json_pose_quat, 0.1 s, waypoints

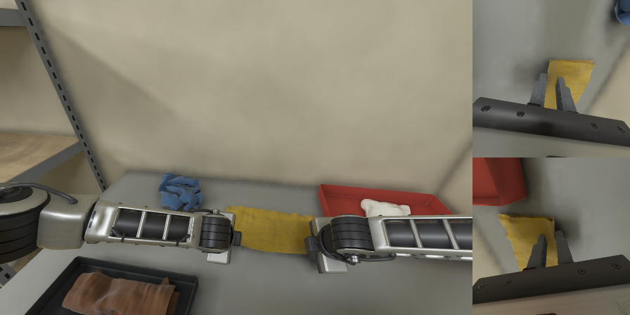R 434 -244 24, 45 -5 -89, -89 8 -46, 17. L 491 -21 24, 54 -14 -83, 80 -21 56, 17. Base. Head -6 32. Camera 129 -9 512, 85 -8 -52, -10 -100 0
{"right": {"position": [0.434, -0.244, 0.024], "rotation": [0.156, -0.653, 0.720, -0.176], "gripper": 0.017}, "left": {"position": [0.491, -0.021, 0.024], "rotation": [0.231, 0.756, 0.585, 0.179], "gripper": 0.017}, "base": [0.000, 0.000, 0.000], "head": [-0.100, 0.552]}

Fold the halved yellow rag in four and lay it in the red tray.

{"right": {"position": [0.414, -0.239, 0.032]}, "left": {"position": [0.471, -0.015, 0.032]}, "base": [0.000, 0.000, 0.001], "head": [-0.091, 0.562]}
